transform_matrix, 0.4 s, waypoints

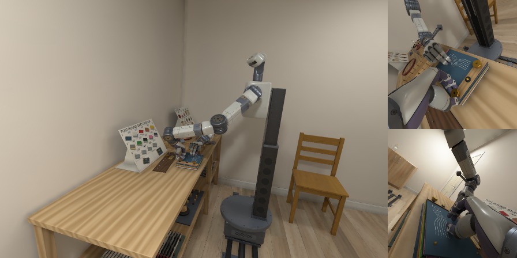R 431 312 50, 13 66 -74, 14 73 67, 9, tips 16 38 122, 24 61 125, 7 61 125, -10 40 66, -21 39 59. L 489 435 59, 1 0 -100, 32 95 0, 15, tips 15 -29 125, 24 -60 126, 6 -58 125, -11 -43 56, -22 -41 51. Base. Camera 41 1584 590, 29 -93 -25, -95 -31 5
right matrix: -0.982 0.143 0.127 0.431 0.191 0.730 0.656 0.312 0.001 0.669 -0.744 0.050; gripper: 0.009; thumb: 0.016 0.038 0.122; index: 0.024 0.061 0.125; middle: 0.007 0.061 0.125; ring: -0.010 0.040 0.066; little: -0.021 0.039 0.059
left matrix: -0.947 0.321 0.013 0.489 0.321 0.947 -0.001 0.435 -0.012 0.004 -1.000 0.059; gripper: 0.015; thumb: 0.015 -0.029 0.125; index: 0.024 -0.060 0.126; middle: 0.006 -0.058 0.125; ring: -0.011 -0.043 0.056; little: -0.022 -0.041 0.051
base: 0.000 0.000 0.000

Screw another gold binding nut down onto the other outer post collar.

right matrix: -0.980 0.146 0.131 0.433 0.197 0.742 0.641 0.309 -0.003 0.655 -0.756 0.035; gripper: 0.042; thumb: 0.014 0.004 0.125; index: 0.024 0.062 0.125; little: -0.021 0.040 0.059
left matrix: -0.608 0.794 0.002 0.489 0.794 0.608 0.001 0.437 -0.001 0.002 -1.000 0.056; gripper: 0.024; thumb: 0.015 -0.024 0.125; index: 0.024 -0.065 0.126; middle: 0.006 -0.064 0.125; little: -0.021 -0.041 0.051
